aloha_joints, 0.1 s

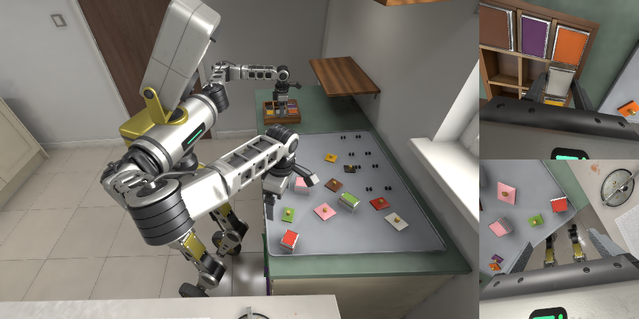R joints 118 22 -105 100 -65 82 -106, 401 -45 207, 0 0 -100, 0 -100 0, 110. L joints 100 121 -104 98 84 -86 2, 175 614 56, 0 0 -100, 42 -91 0, 50. Torso joints 414. Base. Camera 537 -451 753, -38 63 -67, 89 45 -8
[1.747, 2.108, -1.814, 1.705, 1.470, -1.493, 0.043, 0.46, 2.058, 0.378, -1.825, 1.750, -1.135, 1.439, -1.857, 1.00, 0.414, 0.000, 0.000, 0.000]

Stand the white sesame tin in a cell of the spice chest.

[1.743, 2.111, -1.791, 1.715, 1.473, -1.512, 0.047, 0.55, 2.058, 0.378, -1.825, 1.750, -1.135, 1.439, -1.857, 1.00, 0.414, 0.000, 0.000, 0.000]
